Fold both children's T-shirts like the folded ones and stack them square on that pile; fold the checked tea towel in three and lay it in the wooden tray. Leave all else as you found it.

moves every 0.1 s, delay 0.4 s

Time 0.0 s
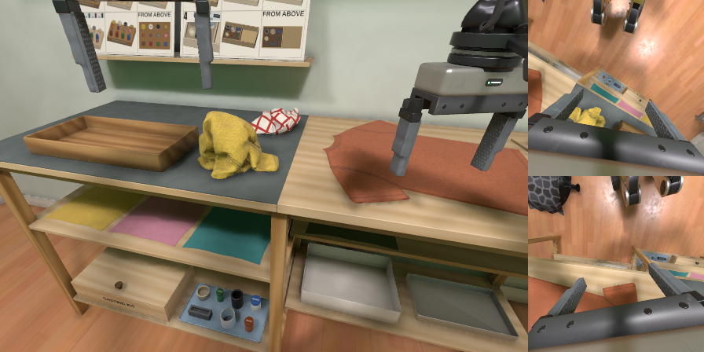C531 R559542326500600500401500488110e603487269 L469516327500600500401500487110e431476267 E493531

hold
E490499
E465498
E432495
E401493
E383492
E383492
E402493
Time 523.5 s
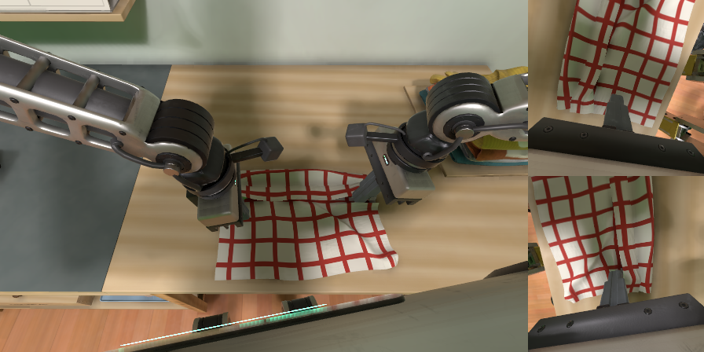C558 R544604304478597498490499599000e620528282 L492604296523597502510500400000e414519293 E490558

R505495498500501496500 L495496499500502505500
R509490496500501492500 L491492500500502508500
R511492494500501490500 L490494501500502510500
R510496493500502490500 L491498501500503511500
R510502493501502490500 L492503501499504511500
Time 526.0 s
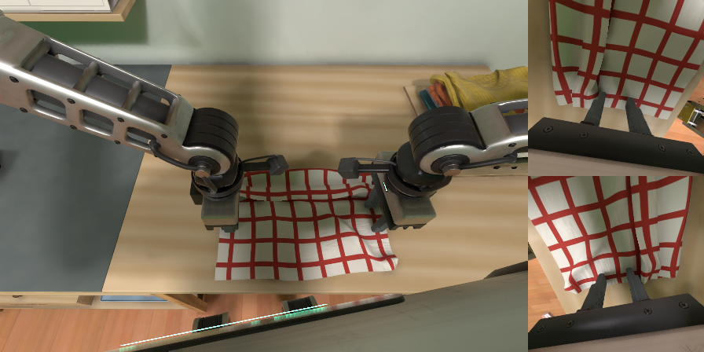C558 R551612298500600500494500600036e618531286 L485612298500600500503500400036e423520297 E490558

R500501500
R500502500 L500501500
R500503500
R500503500 L500501500
R500503500 L500501500
R500504500 L500502500
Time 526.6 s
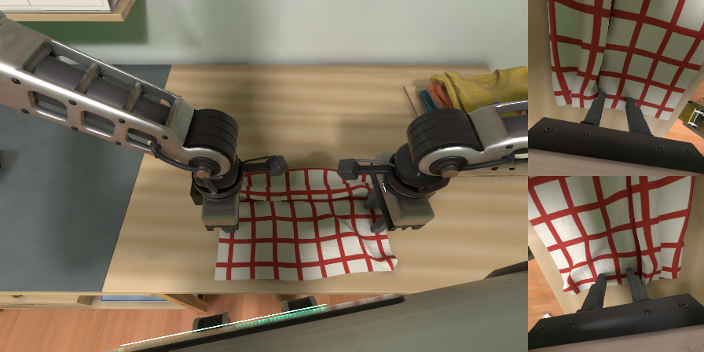C558 R551612298500600500494500600036e618531286 L485612298500600500503500400036e423520297 E490558

hold
R500503500
hold
hold
R500503500500500500497 L500501500499500499497
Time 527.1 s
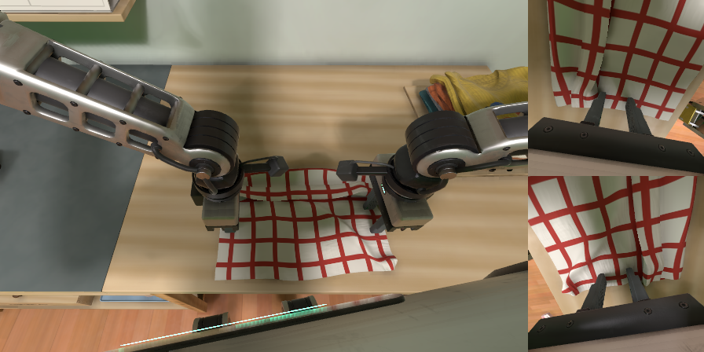C558 R551613298500600500494500600036e617532286 L485612298500600501503501400036e424520297 E490558

R500503500500500500496
L500502500499500500497
R501502500500500501497
L500502499499500500497
R501503501500500500497
L500502499499500500497
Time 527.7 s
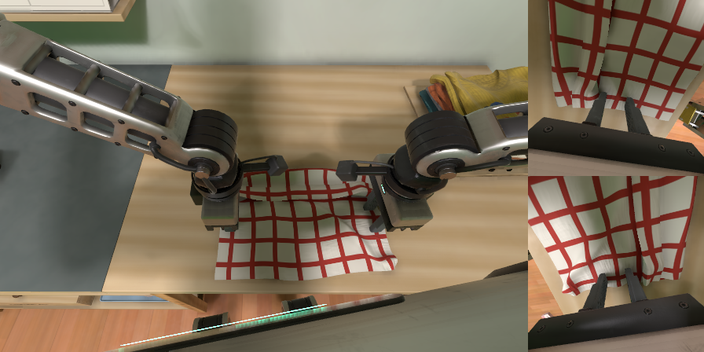C558 R551613298501600500494500600032e617532286 L485612298500600500503500400030e423520297 E490558

R501503500500500500497
L500501499500500500497
R500503500500500500497 L500502499
L500502499499500500497
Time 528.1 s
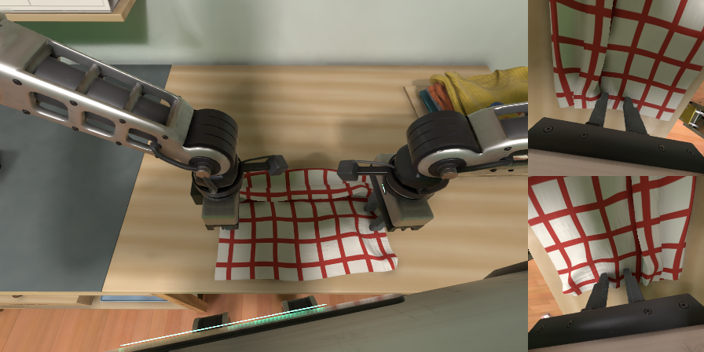C558 R551613298500600500494500600027e618531286 L485612298500600500503500400024e423520297 E490558

R501503500500500500497
L500502499499500500497
R501503500500500500497
L500502499499500500497
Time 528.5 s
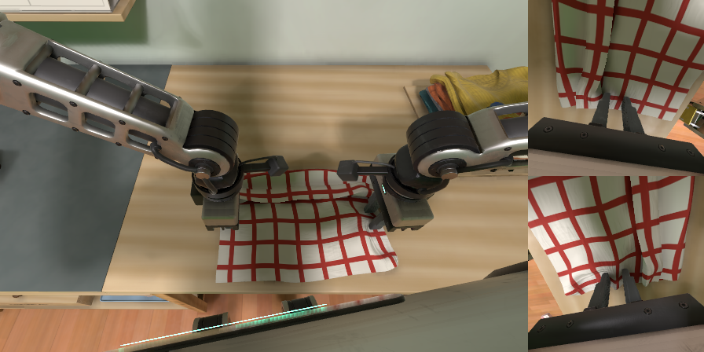C558 R551613298500600500494500600022e618531286 L485612298500600501503501400019e423520297 E490558

R501503501500500500497
L500502499499500500497
R501503500500500500497
L500502499500500500497
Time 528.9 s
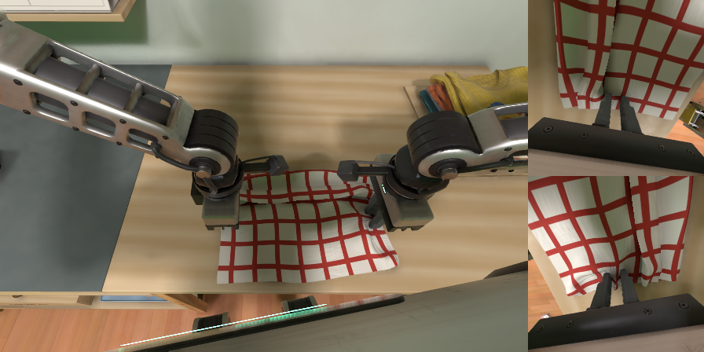C558 R551613298500600500493500600017e618531286 L485612298500600500503500400013e423520297 E490558

R501503500499501500497
L500502499499500500497
R500503501500500499497
hold
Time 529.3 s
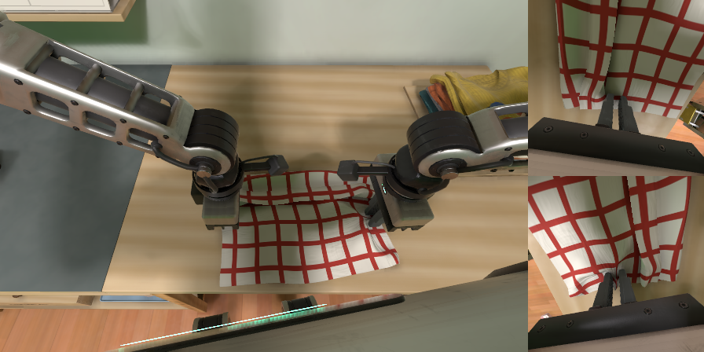C558 R551613298500600500493500600012e618531286 L485612298500600500503500400005e423520297 E490558

R501503501500500500497
hold
hold
hold
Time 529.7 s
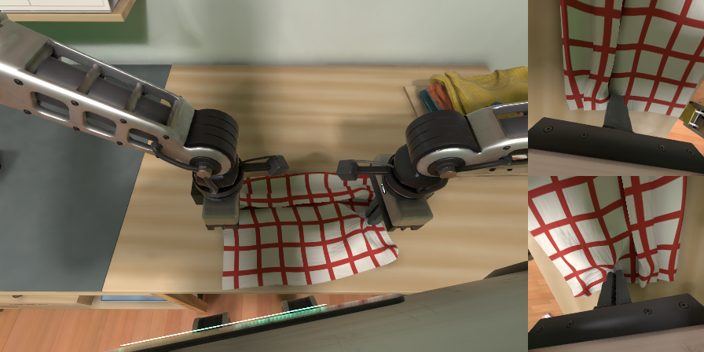C558 R551613298500600500494500600003e618532286 L485612298500600500503500400000e423520297 E490558

hold
R501503500500500500508
hold
hold
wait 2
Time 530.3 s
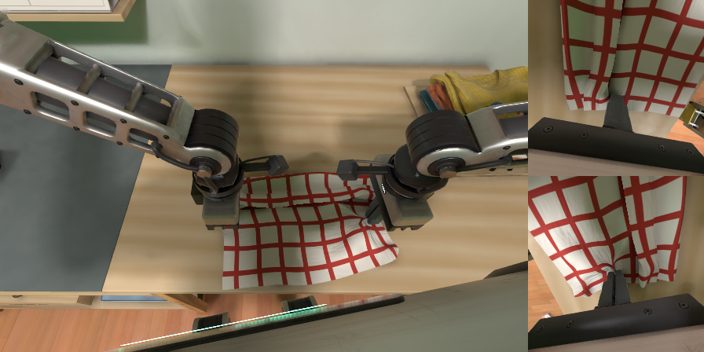C558 R551613298500600500494500600002e618532286 L485612298500600500503500400000e424520297 E490558

hold
L500498498500500500500
L500495496
L501494497500501500500
L501493497
L501492497500501500500
L501493497
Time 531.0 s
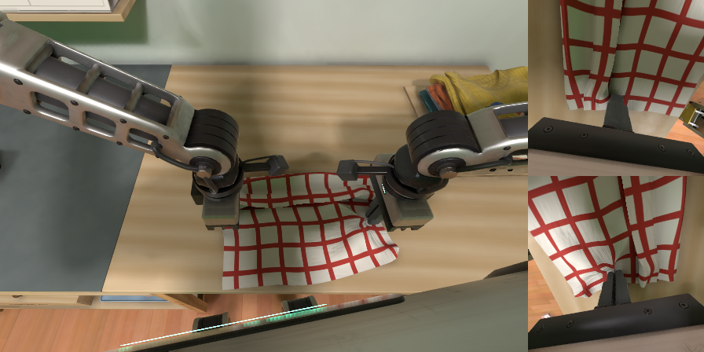C558 R551613298500600500494500600002e618532286 L485612298500600500503500400000e423520297 E490558

L500496498
hold
hold
hold
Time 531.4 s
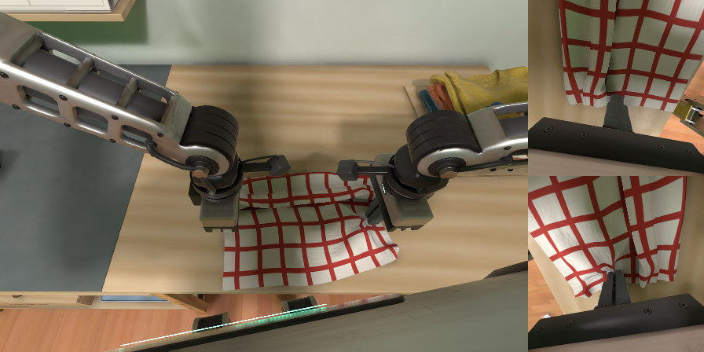C558 R551613298500600500494500600002e618532286 L485609296500600500502500400000e423518297 E490558

L501501500501500500537
L502502499
L502503498
L502504498500501500500
L502504498
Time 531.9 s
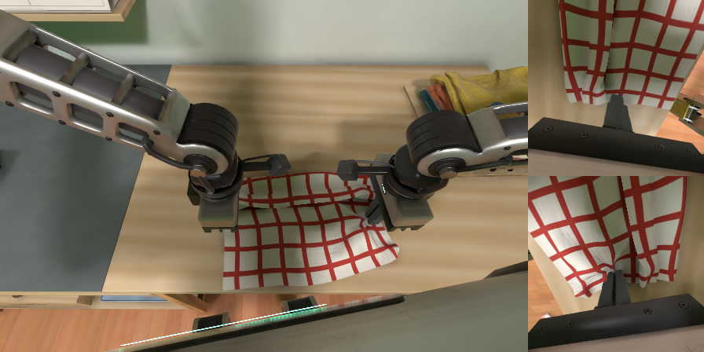C558 R551613298500600500494500600002e618531286 L485608296500600500502500400000e423517297 E490558

L502504498
L502503498
L502503499
hold
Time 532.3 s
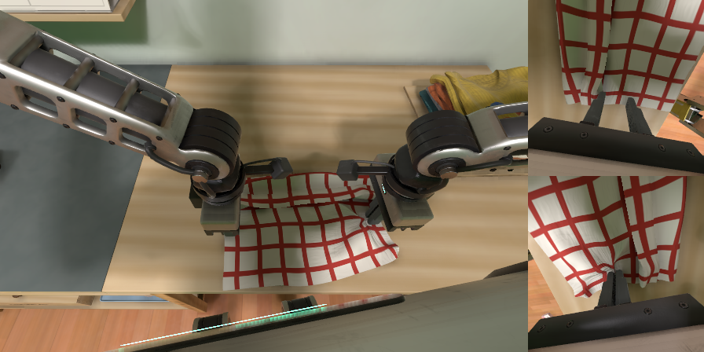C558 R551613298500600500494500600002e618532286 L486609295500600501501501400037e424518297 E490558

hold
L500500500
hold
hold
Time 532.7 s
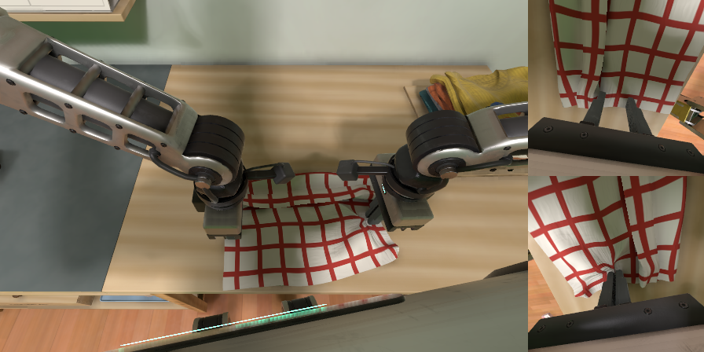C558 R551613298500600500494500600002e618532286 L487610294500600501501501400037e425519297 E490558

L499502500
L499504500
L499504499
hold
L500500500
hold
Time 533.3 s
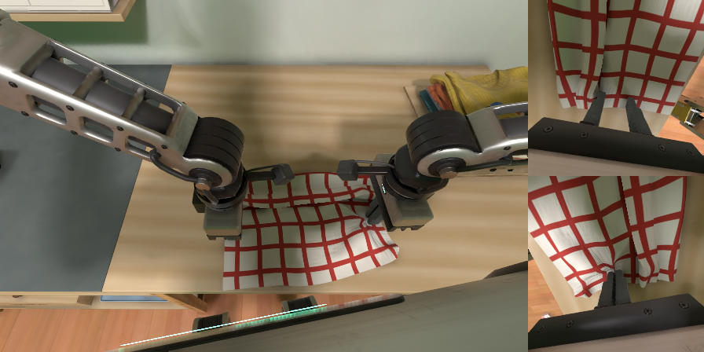C558 R551613298500600500494500600002e618532286 L487611294500600501501501400037e425519297 E490558

hold
L500501501
L500502500
L500502500
L500502500
L500502500
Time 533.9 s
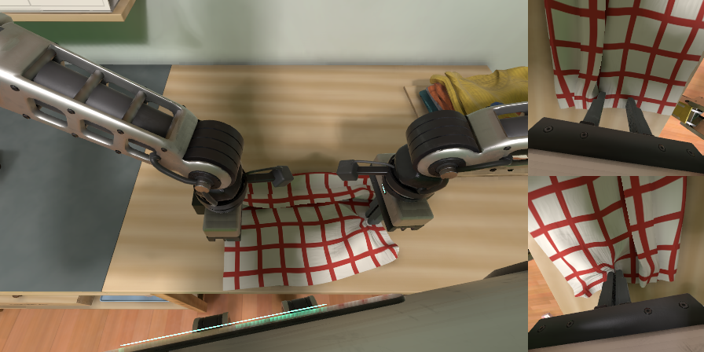C558 R551613298500600500494500600002e618532286 L486612294500600501501501400037e425520297 E490558

L500502500
hold
L500503500
hold
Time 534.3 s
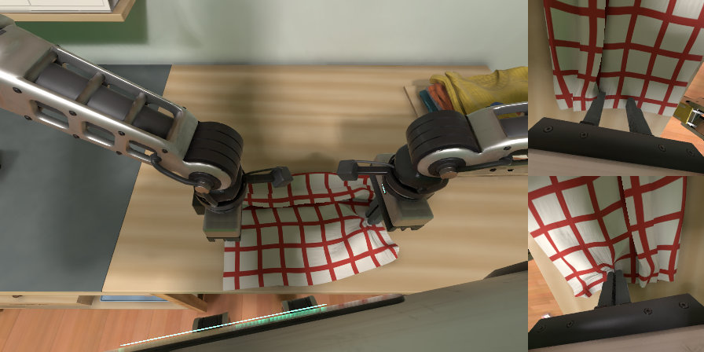C558 R551613298500600500494500600002e618532286 L486612294500600502501502400037e425520298 E490558

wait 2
L500503500500499500495
hold
L500502499499500500495
hold
L500503500499500500495
hold
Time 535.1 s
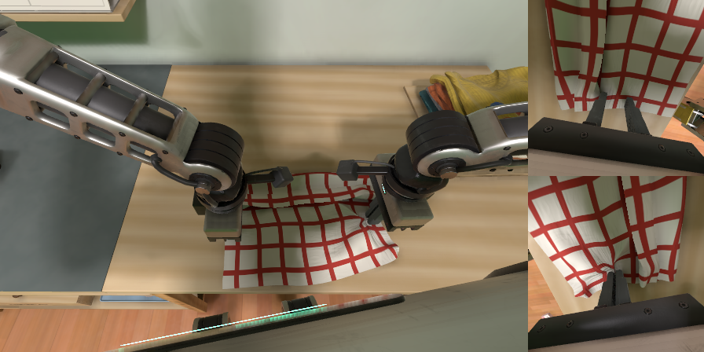C558 R551613298500600500494500600002e618532286 L486612294500600502502502400032e425520298 E490558

L500503499499500500495
hold
L500503499499500500495
hold
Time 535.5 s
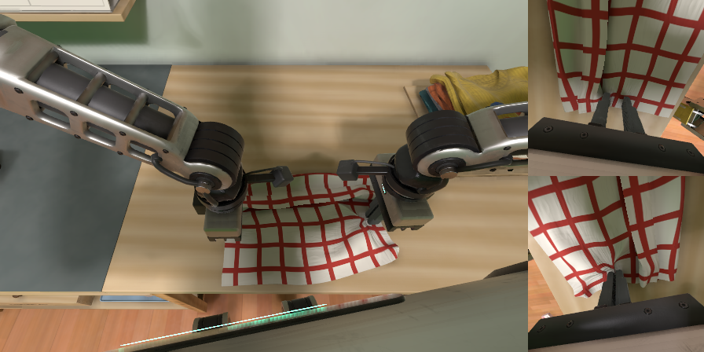C558 R551613298500600500494500600002e618532286 L486612294500600502501502400023e425521298 E490558

L500503499499500500496
hold
L500503499500500500497
hold
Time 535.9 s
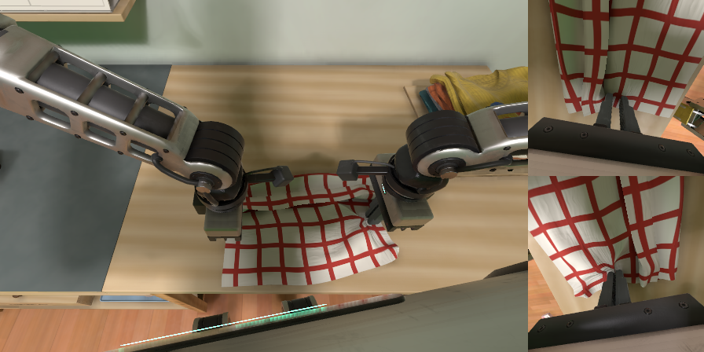C558 R551613298500600500494500600002e618532286 L486612295500600502501502400014e425521298 E490558

L499504499499500500497
hold
L499503499499500500497
hold
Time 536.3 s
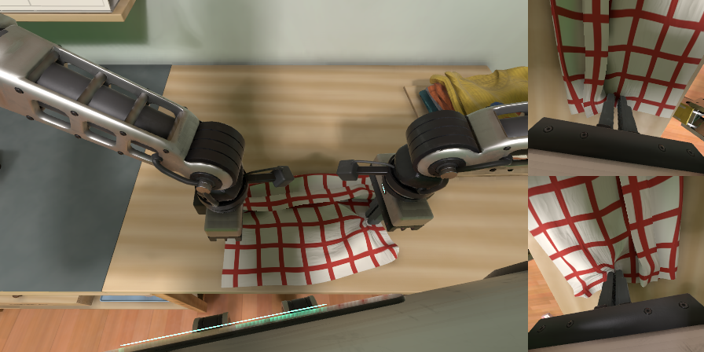C558 R551613298500600500494500600002e618532286 L487612294500600502501502400008e425520298 E490558

hold
L499503499500500500504
hold
hold
hold
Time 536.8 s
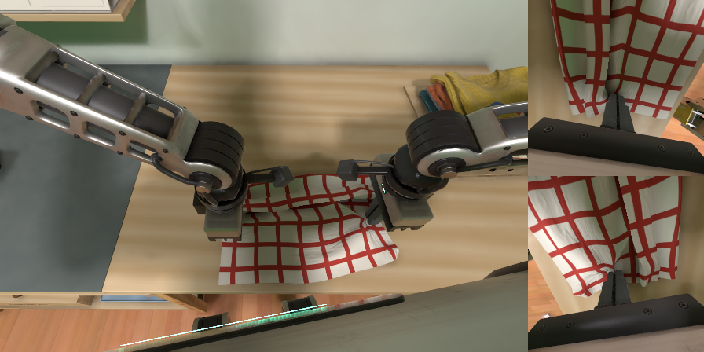C558 R551613298500600500494500600002e618532286 L487612294500600502501502400002e425521298 E490558

hold
R501503500500500500492
hold
hold
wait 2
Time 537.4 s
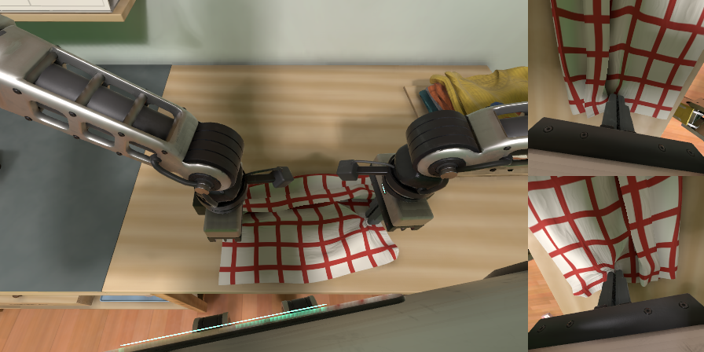C558 R551613298500600500494500600002e618532286 L487612294501600502501502400002e425520298 E490558

R501497501 L499497500499499501500
R501491502 L498491500498498501500
R501482504 L498482502498497500500
R501476504 L498477503499497500500
R500475505 L497476504499497501500
R499476506 L496476505499497501500
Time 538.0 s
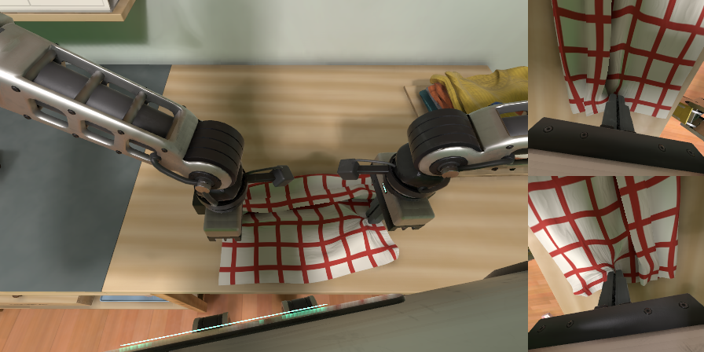C558 R551611298500600500494500600002e618531286 L487611294500600501502501400002e425520297 E490558

R498476508500499499500 L495476506
R497476509 L495477506500498500500
R496477510500498499500 L493478507500498501500
R495478511 L492478507
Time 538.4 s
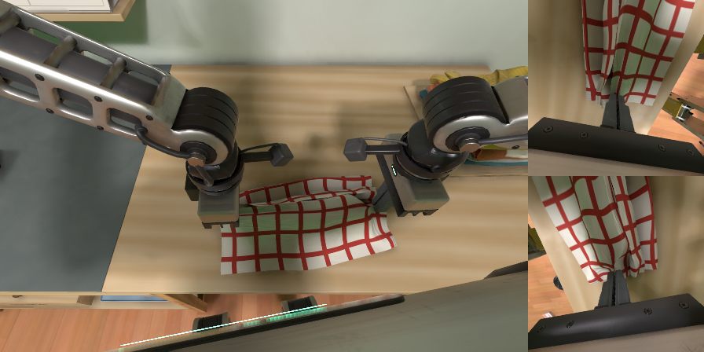C558 R551602300499600500494500600002e619528284 L486602296500600499506499400002e422515296 E490558

R494478513 L491477509500499501500
R493478513500499500500 L491478509500498500500
R493478513500498500500e493488510 L490478509e491486491
R493478513 L489478508500498501500
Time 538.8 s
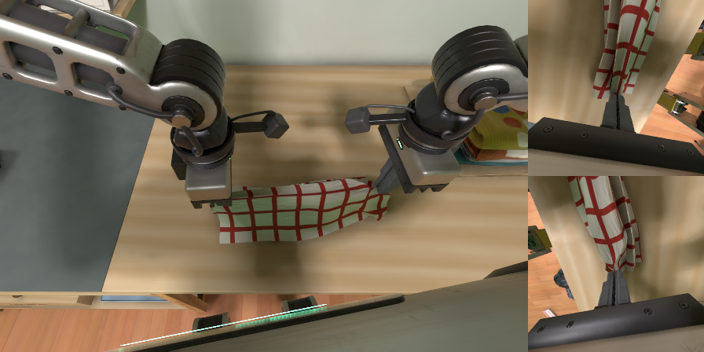C558 R550593303500600500492500600002e619525285 L484593298500600499508499400002e418509293 E490558

R494478512500499499500 L489478508
R494478511500499499500 L489478508
R493478511500498499500 L489478507499499501500
R492478510 L488478506499498501500
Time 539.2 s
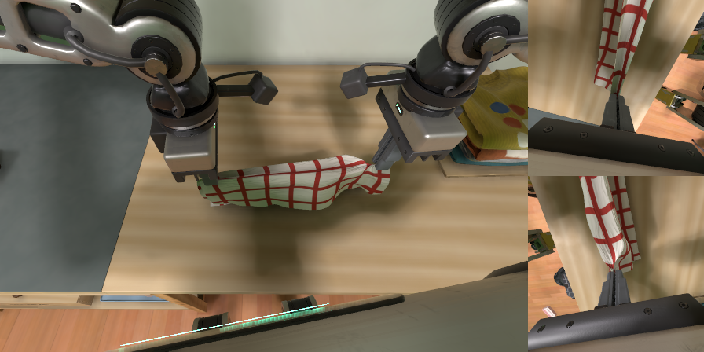C558 R546582309499600500490500599002e616522289 L480582302501600500511499401002e413504290 E490558

R492477510 L488478506
R492477509500499499500 L487478506
R491478509 L487478506500499502500
R490479509501499499500 L486478506500498502500
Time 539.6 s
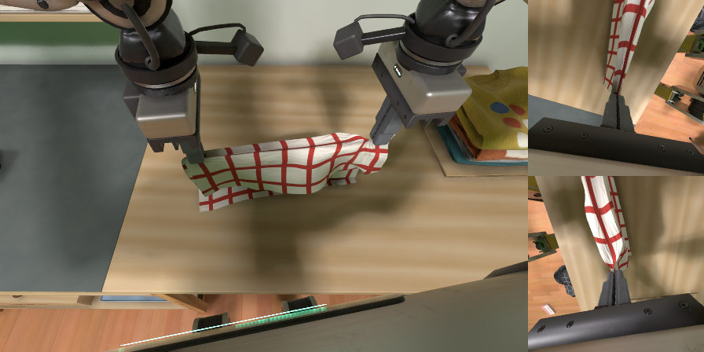C558 R542572313499600499488500599002e613518293 L476572305501600499512499401002e409500286 E490558

R490478509501499499500 L486479506
R491478509500499499500e487486508 L486479506500499501500
R490479509500499499500e486486508 L486479506500498501500
R490480509500499499500e486488508 L486479505
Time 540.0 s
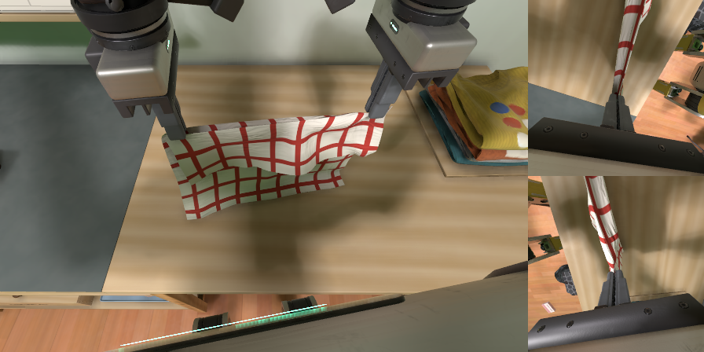C558 R538562317499600499486500599002e608513297 L472562307501600499514499401002e406497282 E490558

R492483508500499499500e489490506 L488483504
R494487506 L490488504500499501500
R498493504 L493493502
hold
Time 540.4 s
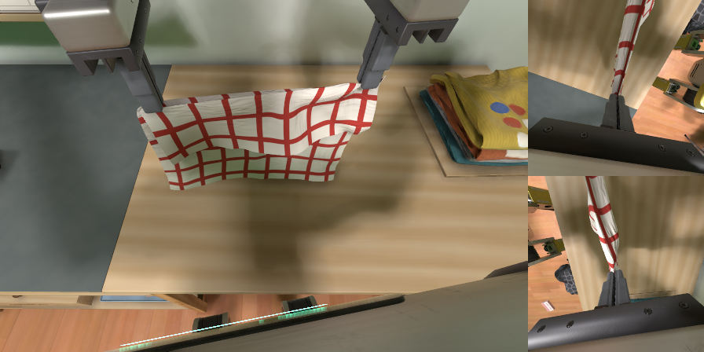C558 R533553320499600500484500599002e603508300 L467553310501600499516499401002e403494278 E490558

hold
hold
hold
hold
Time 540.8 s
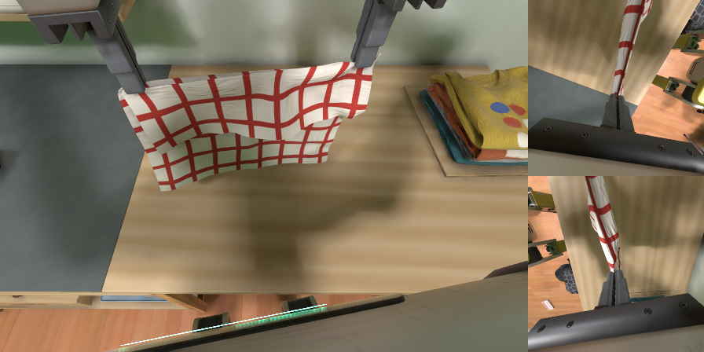C558 R530548322499600499484500599002e599505302 L464548311501600499517499401002e401493276 E490558

hold
hold
hold
hold
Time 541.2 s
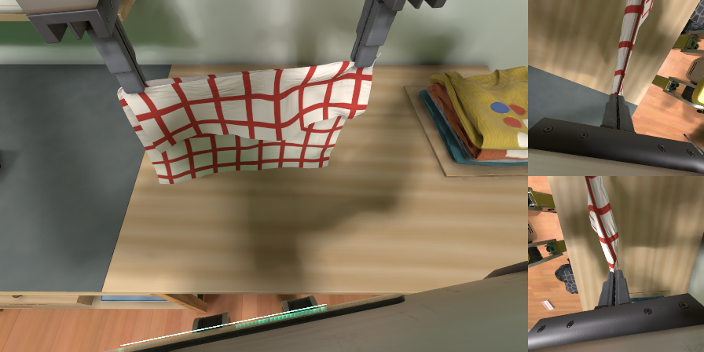C558 R530548322499600499484500599002e599505302 L464548311501600499517499401002e401493276 E490558

hold
hold
hold
hold
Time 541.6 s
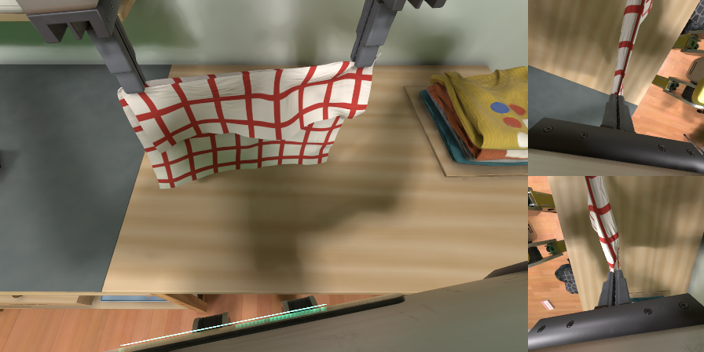C558 R530548322499600499484500599002e599505302 L464548311501600499517499401002e401493276 E490558

hold
hold
hold
hold
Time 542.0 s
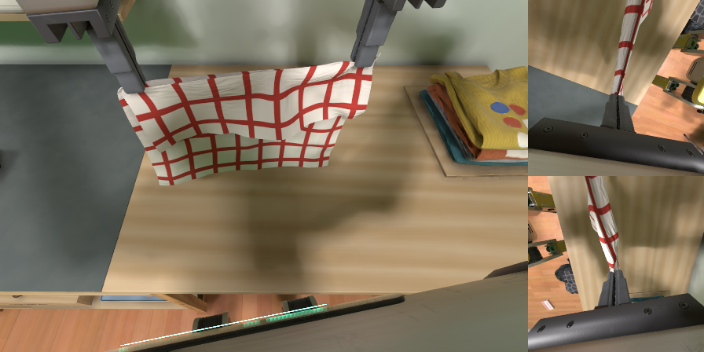C558 R530548322499600499484500599002e599505302 L464548311501600499517499401002e401493276 E490558

hold
hold
hold
hold
